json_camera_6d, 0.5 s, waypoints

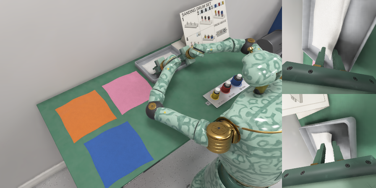R 252 -230 1411, -38 10 92, 43 90 8, 21. L 94 -147 1340, -37 10 93, 44 89 8, 22. Base. Camera 958, 0 -65 -76
{"right": {"position": [0.252, -0.230, 1.411], "rotation": [0.816, -0.429, 0.386, 0.433, 0.898, 0.082], "gripper": 0.021}, "left": {"position": [0.094, -0.147, 1.340], "rotation": [0.820, -0.437, 0.370, 0.440, 0.894, 0.081], "gripper": 0.022}, "base": [0.000, 0.000, 0.000]}

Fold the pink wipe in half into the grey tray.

{"right": {"position": [0.257, -0.232, 1.397], "rotation": [0.817, -0.429, 0.386, 0.434, 0.897, 0.081], "gripper": 0.022}, "left": {"position": [0.099, -0.148, 1.326], "rotation": [0.820, -0.437, 0.370, 0.440, 0.894, 0.081], "gripper": 0.022}, "base": [0.000, 0.000, 0.000]}
